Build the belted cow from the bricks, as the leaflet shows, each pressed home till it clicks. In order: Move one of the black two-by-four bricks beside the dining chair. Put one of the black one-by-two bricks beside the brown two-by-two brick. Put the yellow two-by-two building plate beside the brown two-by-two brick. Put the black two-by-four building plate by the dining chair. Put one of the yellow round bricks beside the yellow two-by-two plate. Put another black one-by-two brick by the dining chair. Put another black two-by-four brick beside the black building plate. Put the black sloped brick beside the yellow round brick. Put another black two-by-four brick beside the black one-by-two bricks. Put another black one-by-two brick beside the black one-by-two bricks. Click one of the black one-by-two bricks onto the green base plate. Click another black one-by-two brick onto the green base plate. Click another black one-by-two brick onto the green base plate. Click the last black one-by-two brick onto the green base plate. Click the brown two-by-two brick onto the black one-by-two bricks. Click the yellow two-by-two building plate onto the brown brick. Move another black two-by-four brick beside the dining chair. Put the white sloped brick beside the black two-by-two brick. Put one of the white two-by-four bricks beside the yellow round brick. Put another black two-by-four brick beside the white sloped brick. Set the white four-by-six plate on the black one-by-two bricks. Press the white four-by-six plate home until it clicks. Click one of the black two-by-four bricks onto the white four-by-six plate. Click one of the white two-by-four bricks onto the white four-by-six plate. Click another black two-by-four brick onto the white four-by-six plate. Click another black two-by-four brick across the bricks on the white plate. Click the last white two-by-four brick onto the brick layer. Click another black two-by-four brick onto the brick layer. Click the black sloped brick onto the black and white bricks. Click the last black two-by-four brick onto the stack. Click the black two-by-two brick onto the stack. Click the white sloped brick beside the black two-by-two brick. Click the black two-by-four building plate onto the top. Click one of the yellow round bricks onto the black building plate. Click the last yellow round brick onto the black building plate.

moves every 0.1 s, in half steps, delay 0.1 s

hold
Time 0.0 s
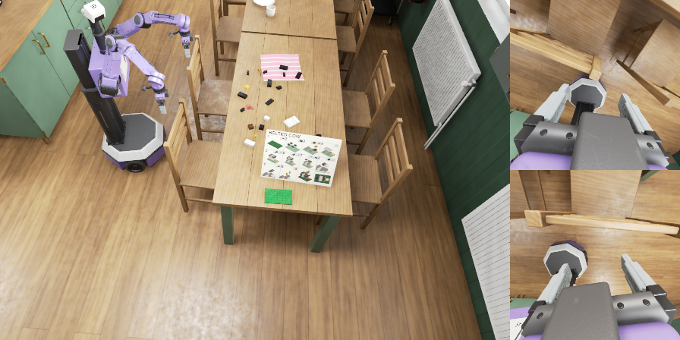C557 R372874594500600500516500401094e309804648 L396858705500600500516500401094e323827738

Re494494492
Re485488476
Re478482467
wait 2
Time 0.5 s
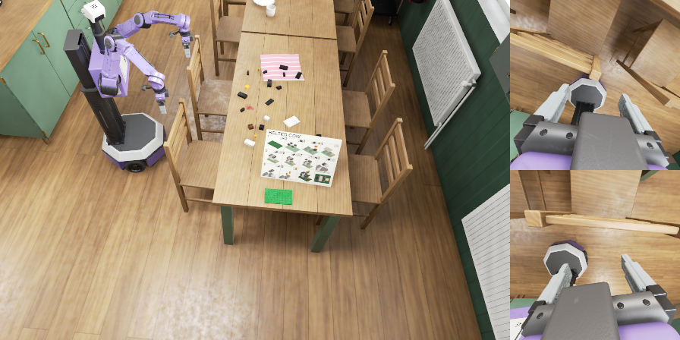C557 R372874594500600500516500401094e308802645 L396858705500600500516500401094e323827738

hold
hold
hold
hold
B501500498
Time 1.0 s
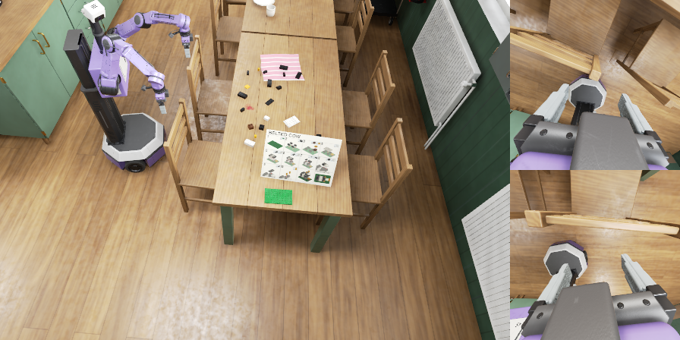C557 R373874594500600500516500401094e306801643 L396858705500600500516500401094e323827738

B507500488
B515500473
R502502499 L503502498 B524499456
R504504495 B532498443
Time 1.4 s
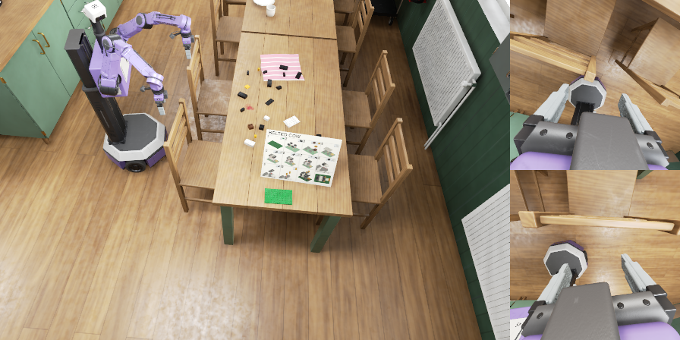C557 R371873590500600500512500401094e308801642 L400858699500600500512500401094e327827737

L504502495 B538498433
R499500496 B541497428
L500500497 B542497425
B542497427
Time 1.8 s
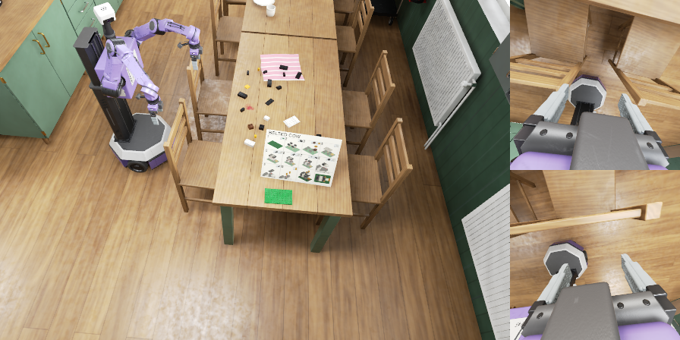C557 R367873570500600500492500400094e314801635 L416858671500600500492500400094e350827724

B539498434
B534498441
B526499453
R497498502 B518499468
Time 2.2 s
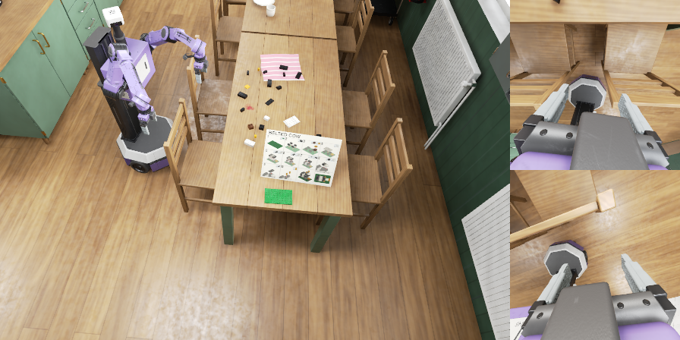C557 R359874552500600500474500403094e319801626 L426859643500600500474500403094e371827706

R498498504 L496496505 B509500485
B503500492
R502498506 L500498507 B502500488
B504500476
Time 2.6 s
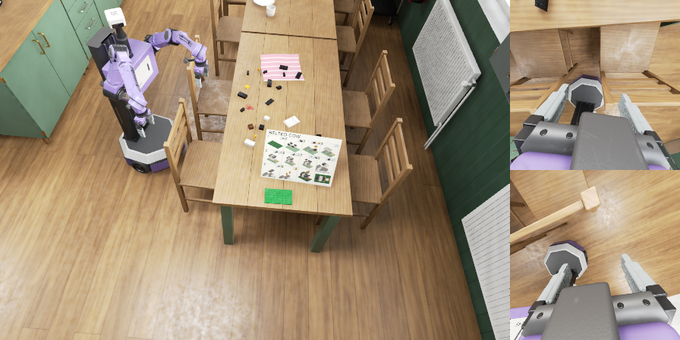C557 R356873549500600500469500405094e320801622 L427858636500600500469500405094e378827699

R500502497 B507499464
L501502494 B509499454
R498500497 B511499445
L498500497 B512499437
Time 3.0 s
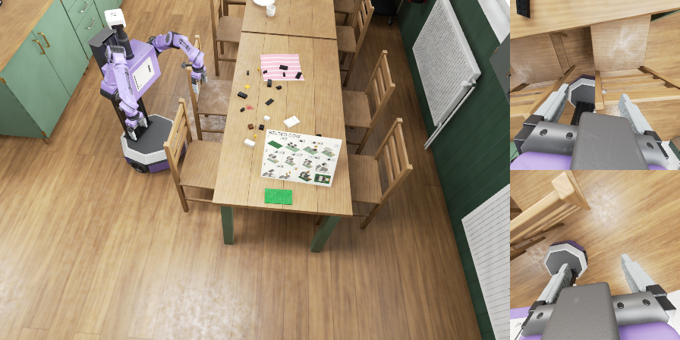C557 R342874541500600500458500409094e315801618 L424858618500600500457500409094e383827687

R497498500 B513499430
B514499425
B515498420
R497500500 B516498417
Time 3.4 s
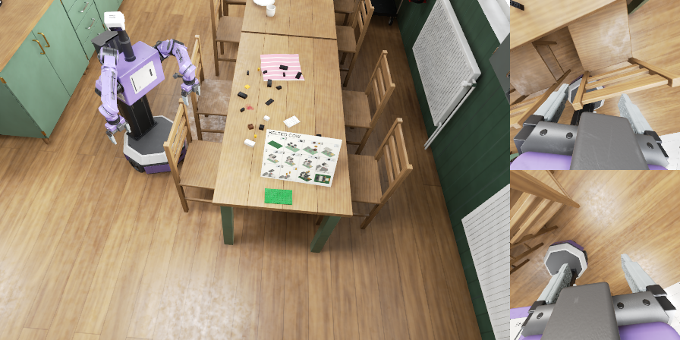C557 R320873532500600500442500419094e309801615 L415858594500600500442500419094e386827672

B517498416
B517498417
B516498418
B515498421
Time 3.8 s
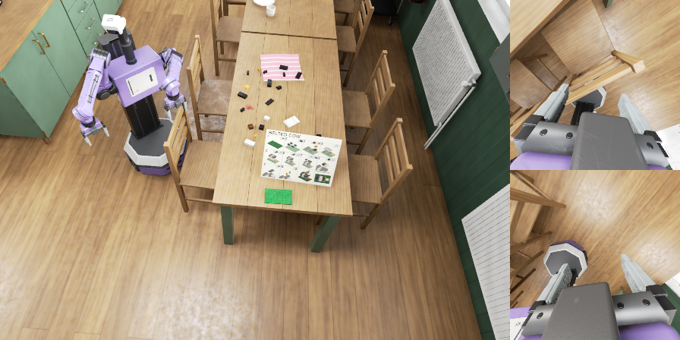C557 R289873528500600500424500435094e299801610 L396858564500600500424500435094e387827647

L498498501 B514498426
B513499432
B512499439
R503500500 B510499447
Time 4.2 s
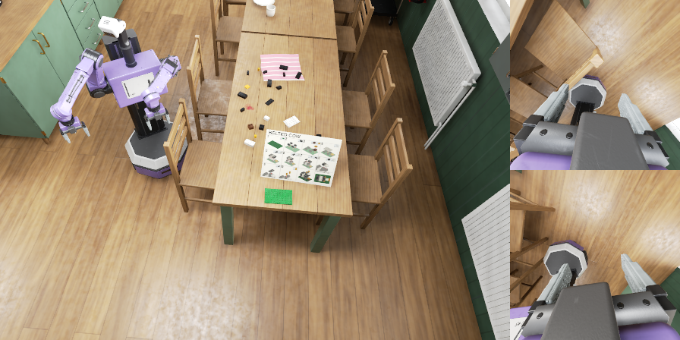C557 R263874530500600500412500452094e289801608 L375858543500600500412500452094e383827626

L501500502 B508499456
B506499466
R503498500 L502498503 B504499477
L504498502 B502499488
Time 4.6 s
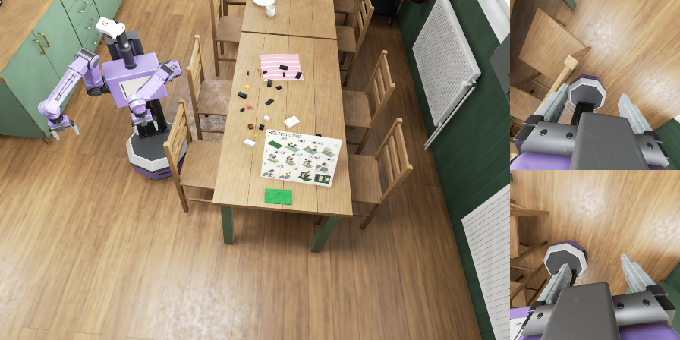C557 R248874533500600500407500463094e283801608 L361858534500600500407500463094e378827613

R504498499 L506498501
L504500502
hold
hold
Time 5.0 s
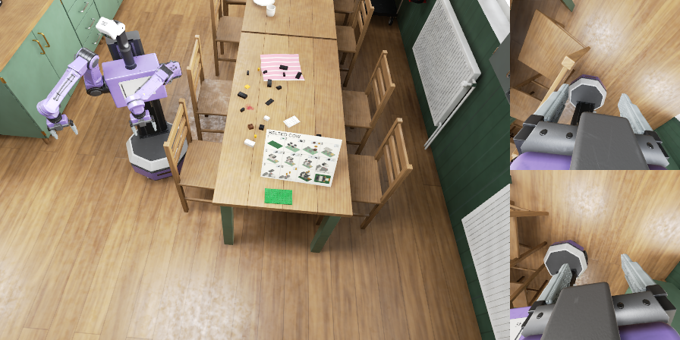C557 R248873533500600500407500464094e282801608 L361858533500600500407500464094e378827612

hold
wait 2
B500500500
L504502499
L514504499500500497500
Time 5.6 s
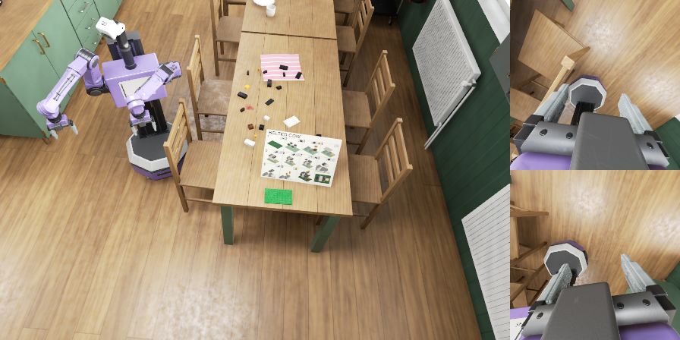C557 R248873534500600500407500464094e282801608 L360858533500600500407500464094e378827612

L530510500
L547514500502502493500e512492509
L567520503502502493500e518486511
L590526503503502490500e524484515
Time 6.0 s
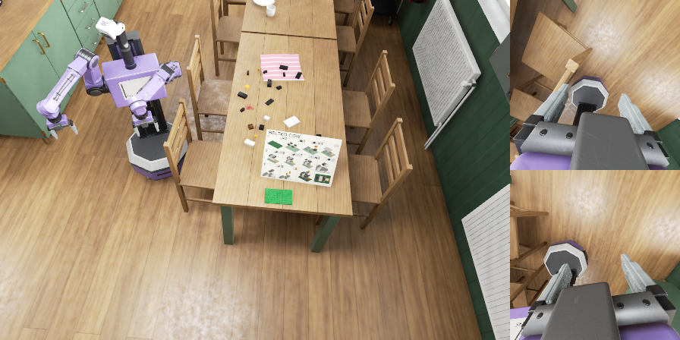C557 R248873534500600500407500464094e282801608 L365860533502600501407502464094e380826612

L612530509504500489500e532480519
L635536517506498491500e537476523
L659538526508496491500e542476526
L681542540507494492500e545474531
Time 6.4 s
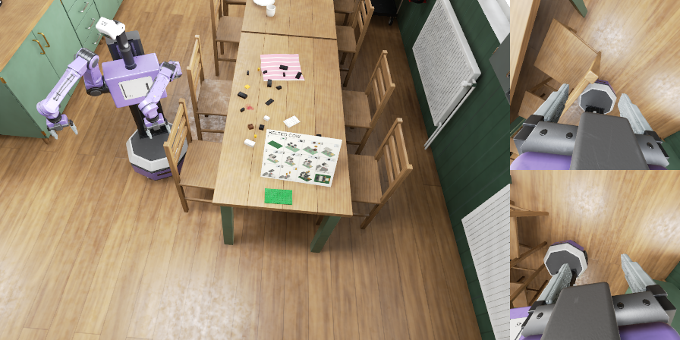C557 R248873533500600500407500464094e282801608 L385866535508600504407508464094e385823616

L703544556508490494500e549474536
L720546575508486497500e551472542
L734546600506484498500e553470548
L741546627506480501500e555470554
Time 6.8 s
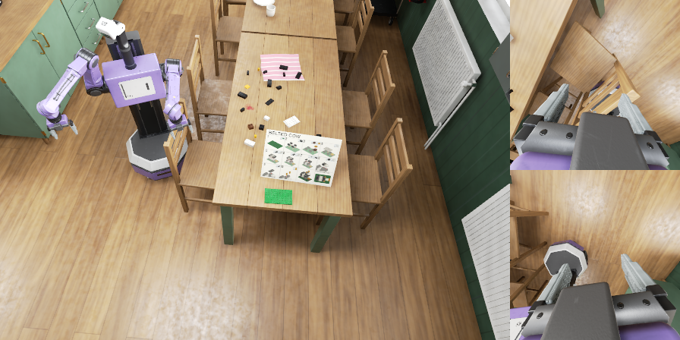C557 R248873533500600500407500464094e282801608 L413872542509599508409512460094e391820620

L746548656502476503500e554472559
L739548684501472504500e554472562
L728548709496470505500e550474567
L707550732494468505500e547476570
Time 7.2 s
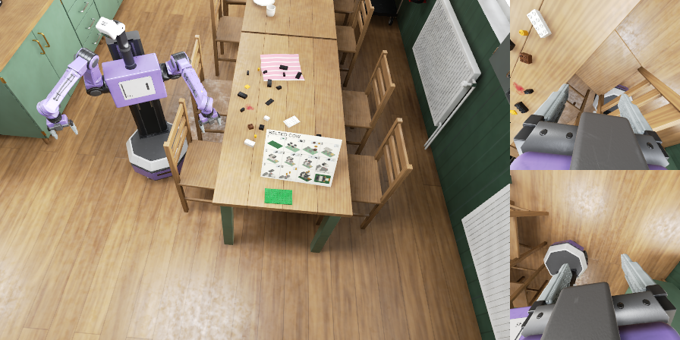C557 R248873533500600500407500464094e282801608 L451880566506599510415510449094e400815629

L683552750492468503500e544478572
L656554760492466503500e541482572
L626554763492466503500e539484569
L594556761491466502500e533488565
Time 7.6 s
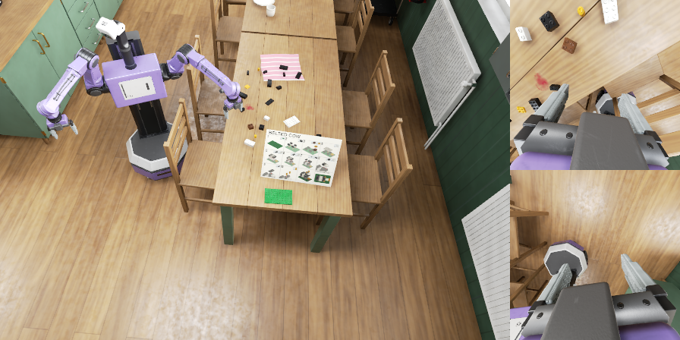C557 R248873534500600500407500464094e282801608 L480888603501600506424505435094e408812640

L566556753493468500500e528490561
L539556737494468499500e523494558
L519552717497472500500e521496552
L503548692497474500500e516498545
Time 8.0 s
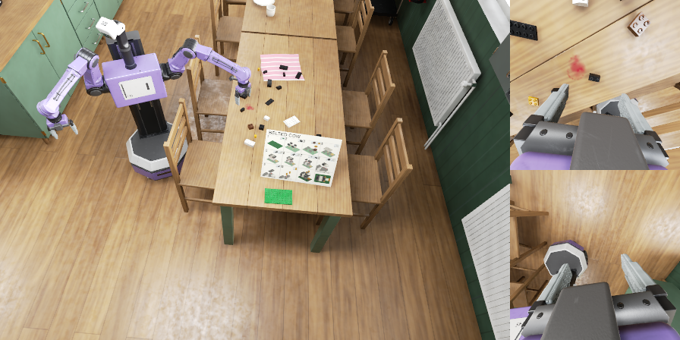C557 R248873534500600500407500464094e282801608 L491896642500600501437501422094e413810650

L493540665499478498500e513498538
L486534635499482498500e510500530
L485526604500486500500
L486520572500490500500
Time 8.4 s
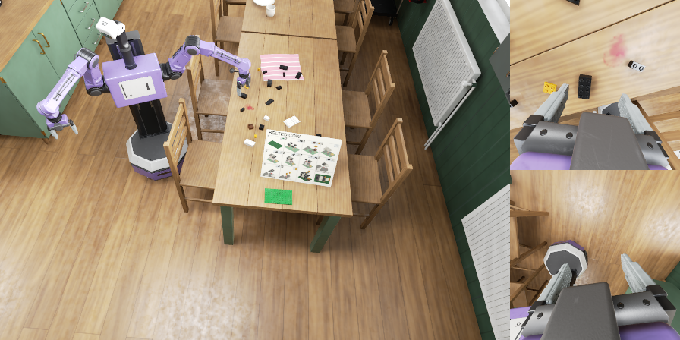C557 R248873534500600500407500464094e282801608 L490903669500600499447499415094e416810658

L491512542
L494506519502496499500
hold
hold
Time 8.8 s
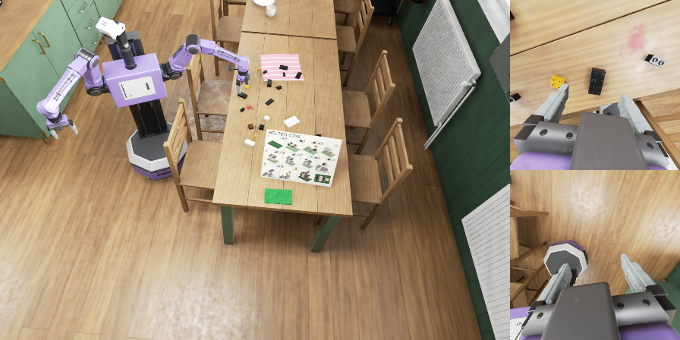C557 R248873534500600500407500464094e282802608 L489905675500600500450500414094e416810660

L500498500
hold
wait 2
L499526496500500500460e513514478
L500554493500500500460e523524471
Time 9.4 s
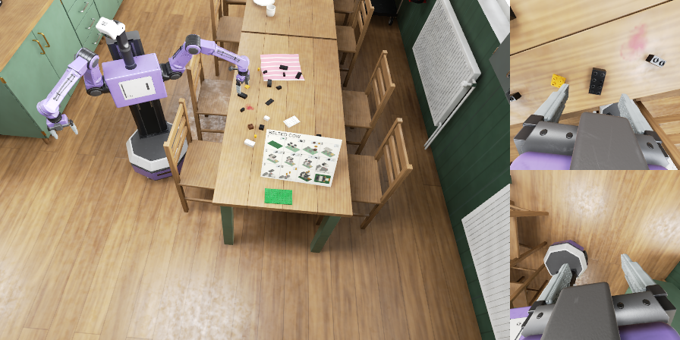C557 R248873534500600500407500464094e282802608 L489905675500600500450500413094e417810659

L498572494500500500464e530528473
L499572496
L500564497
L499554498
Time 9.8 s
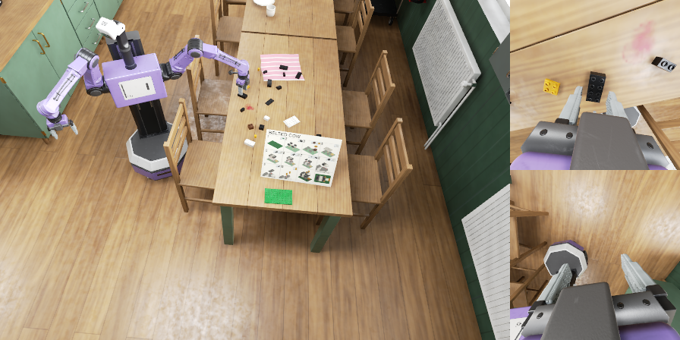C557 R248873533500600500407500464094e282801608 L489915674500600500450500413046e421814656

L499538498500498500500
hold
L500508500
L500502500500500500500
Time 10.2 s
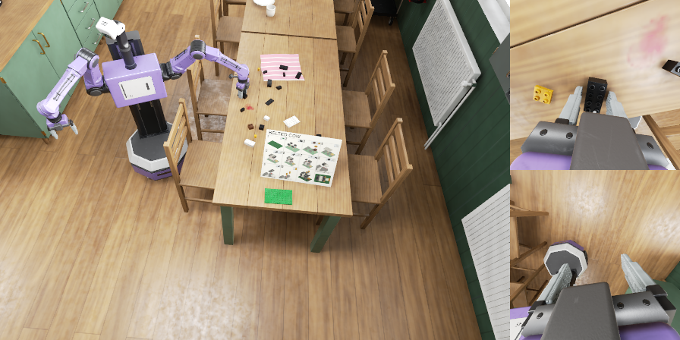C557 R248873534500600500407500464094e282801608 L489921673500600500450500413046e423816656

hold
L500500500500500500460
L500498500500500500460
L500498500500500500460
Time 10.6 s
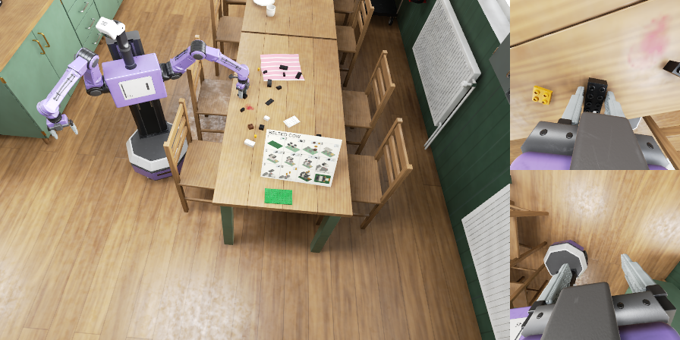C557 R248873534500600500407500464094e282801608 L489921673500600500451500413031e423816656

hold
L498484501
L500456500
L498430484
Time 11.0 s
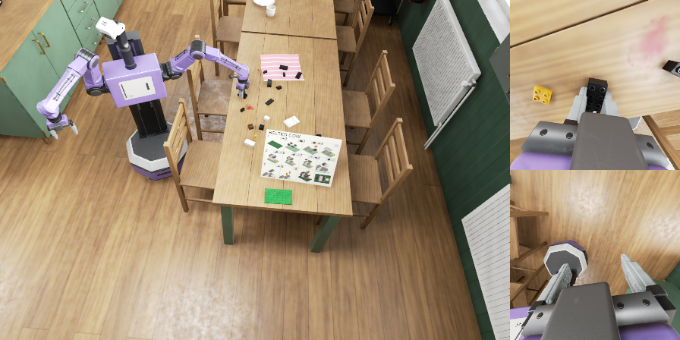C557 R248873534500600500407500464094e282801608 L489920673500600500451500413030e423816656

L495414456
L492426419
L490456386
L487486362e468502437
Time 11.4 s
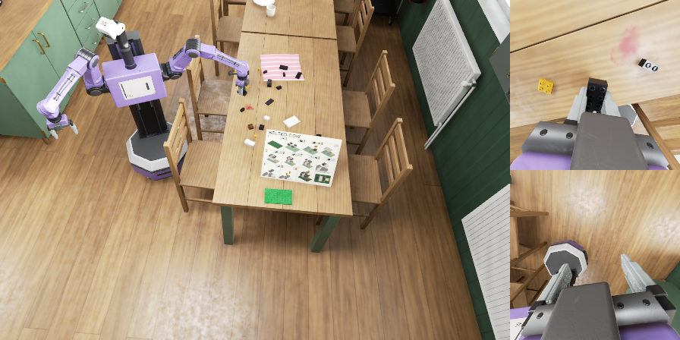C557 R247873534500600500407500464094e282801608 L488908666500600500451500413030e417812653

L486504351e473510430
L484510348498502501500e476516431
L483512346
L483512346
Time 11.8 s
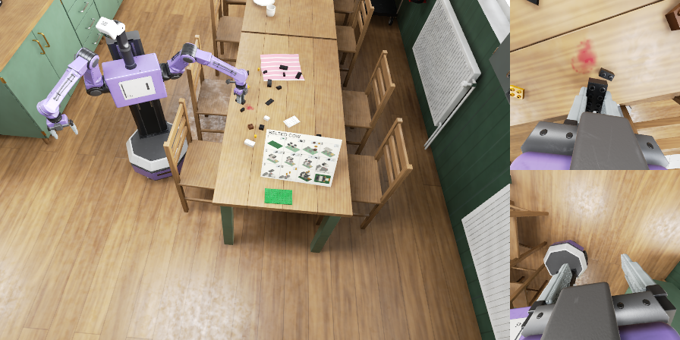C557 R248873534500600500407500464094e282801608 L486908644500600501450501413030e412812643

L484512345
L484512345
L484512345
L483512346e489542441
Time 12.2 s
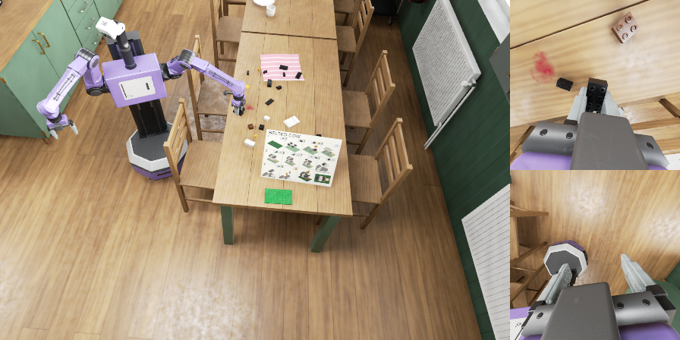C557 R248873534500600500407500464094e282801608 L483910620500600500450500413030e410816634

L483512346500502500500
L483512346
L483512343
L483512350
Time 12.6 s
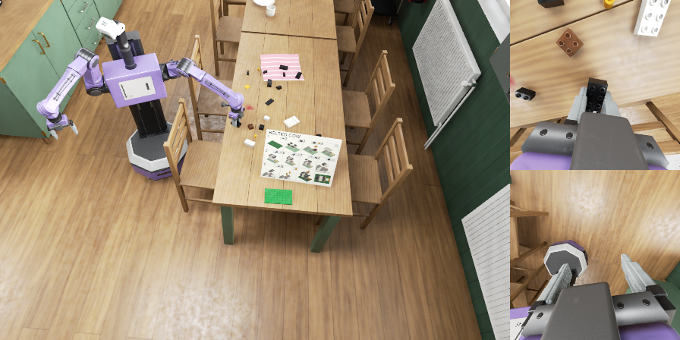C557 R248873534500600500407500464094e282801608 L480912596500600501449501414030e408823625

L486516364
L488522390
L492528422497500500500
L496536451
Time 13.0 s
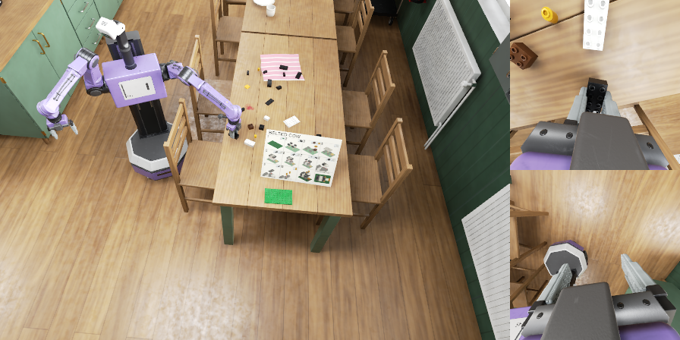C557 R248873533500600500407500464094e282801608 L478914575500600501449501414030e410833618

L498540474
L499536488
L499524496
L500512500
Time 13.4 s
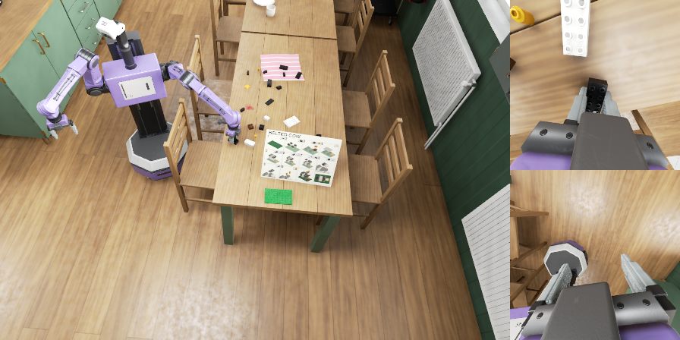C557 R248873534500600500407500464094e282801608 L478920571500600500449500414030e412839616

hold
hold
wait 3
L500500500500500500513
hold
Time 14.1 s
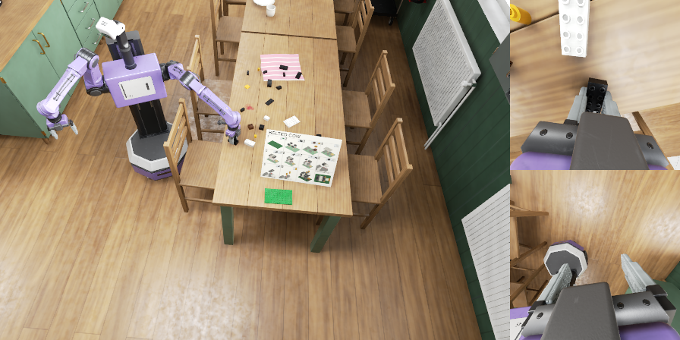C557 R248873534500600500407500464094e282801608 L478921571500600500449500414030e412839616

hold
hold
L500494500
L500472500
L501446504500500500508e490478507
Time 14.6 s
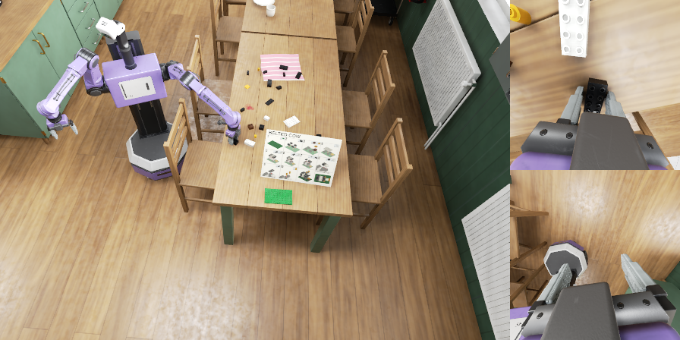C557 R248873534500600500407500464094e282801608 L478921571500600500449500414043e412839616

L505430531500504500500
L511428564500506500500
L517450600500510500500
L520472624500510500500
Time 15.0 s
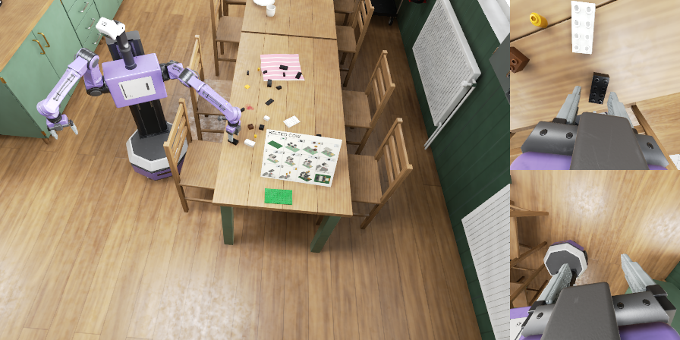C557 R248874533500600500407500464094e282802608 L478912574500600500448500415051e410834618

L523492638500512500500
L522500640501512502500e501450544
L523502642501514502500e506458545
L523502642503514500500
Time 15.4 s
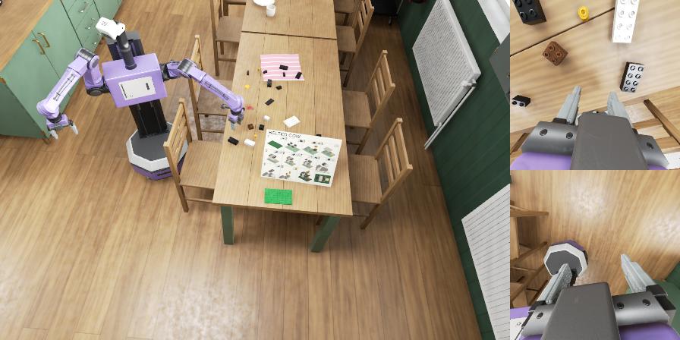C557 R248873534500600500407500464094e282802608 L482909594500600499443500418051e410824625

L523504645502514499500
L522504643502512499500
L522504643500512500500
L523504638500512500500
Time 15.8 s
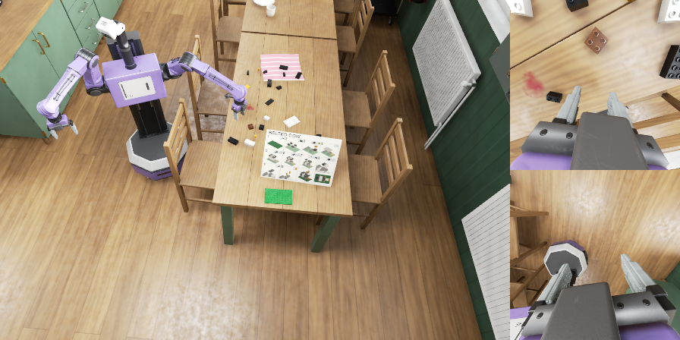C557 R248873534500600500407500464094e282801608 L486910616500600500437500422051e412818633

L518510618501512502500
L515516594e519496533
L509516558
L504510529502502499500
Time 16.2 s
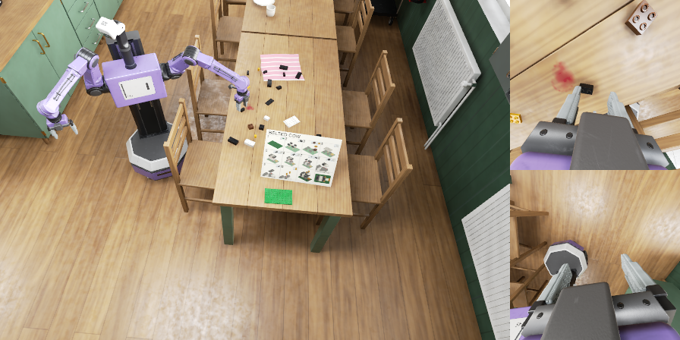C557 R248873534500600500407500464094e282801608 L489911637500600500432499427051e416816642

hold
hold
hold
hold
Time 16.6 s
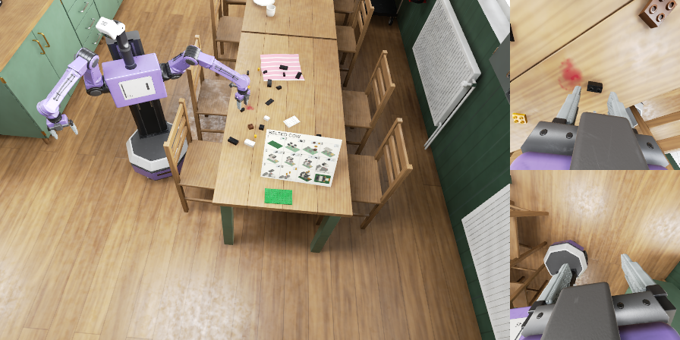C557 R248873534500600500407500464094e282801608 L489912639500600500432500427051e416816642

L502518499500500500495
L502536499500498500500
L502550499
L503552500
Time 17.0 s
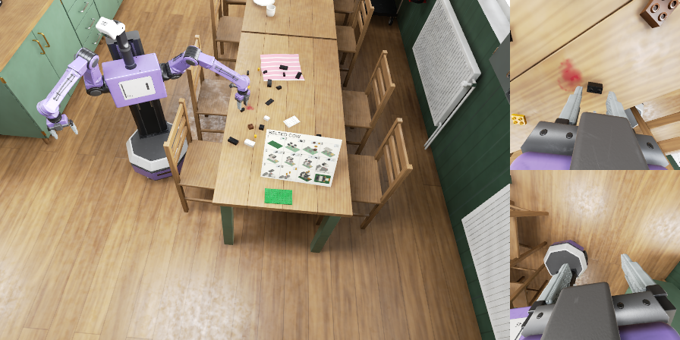C557 R247873534500600500407500464094e282801608 L490914639500600500432500427046e417817642

L501538502
hold
hold
hold
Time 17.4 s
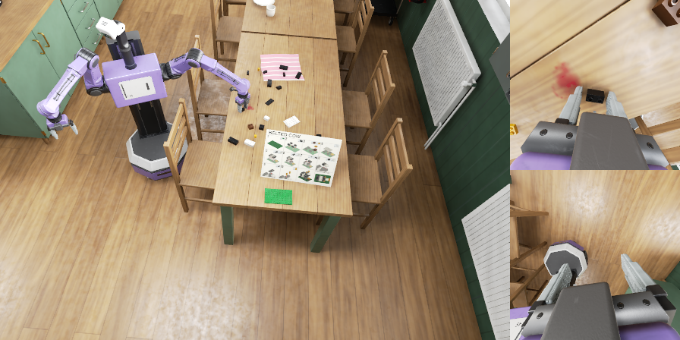C557 R248873534500600500407500464094e282801608 L490921639500600500432500426046e420819641

hold
L500500500500500500460
L500500500500500500460
L500500500500500500468
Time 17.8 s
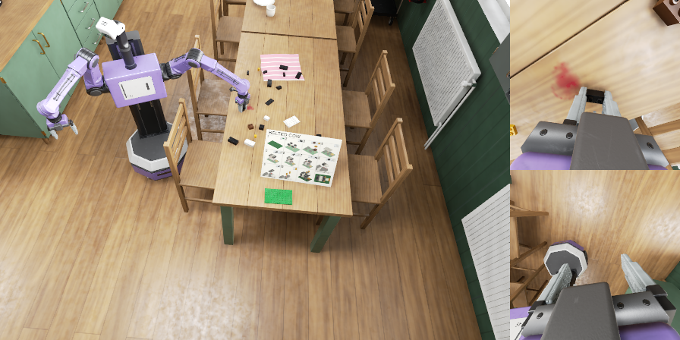C557 R248873534500600500407500464094e282801608 L490921639500600500432500426030e420819641

hold
L500484497
L502456493
L517442470500496500500
L538448437500492500500
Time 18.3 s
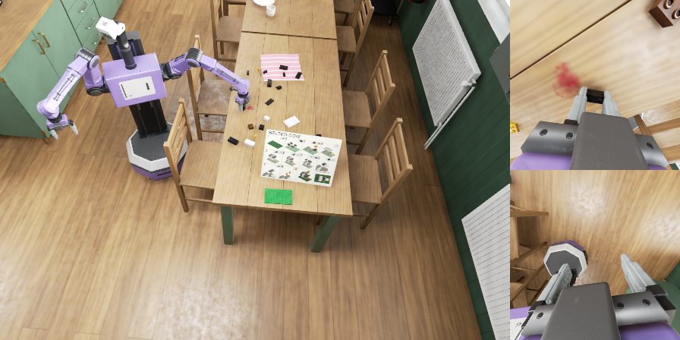C557 R248873534500600500407500464094e282801608 L490918638500600500432500426030e419819642

L555472407500488500500
L564498395500488500500e537564463
L556518408500490500500
L540530433499492498500
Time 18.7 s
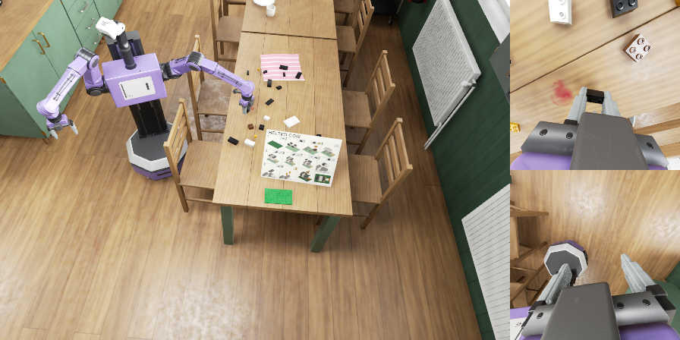C557 R248873533500600500407500464094e282801608 L499914623500600501437501422030e423826637

L523538458
L512542479
L506538491
L504526495
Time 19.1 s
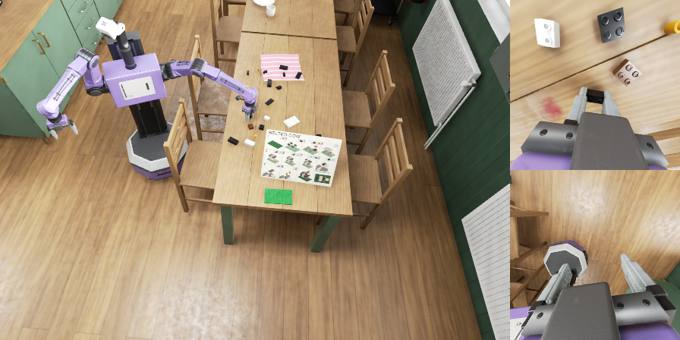C557 R248873534500600500407500464094e282801608 L502920618500600500439500421030e426832635

hold
hold
hold
hold
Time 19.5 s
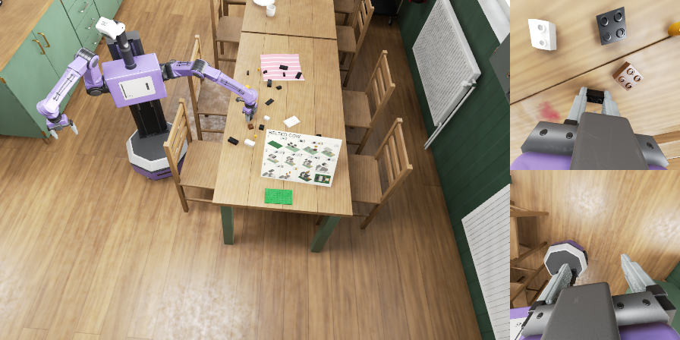C557 R247873534500600500407500464094e282801608 L502921618500600500439500421030e427833634

hold
L500502500498500501513
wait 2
L500498500500500500500
L498492501
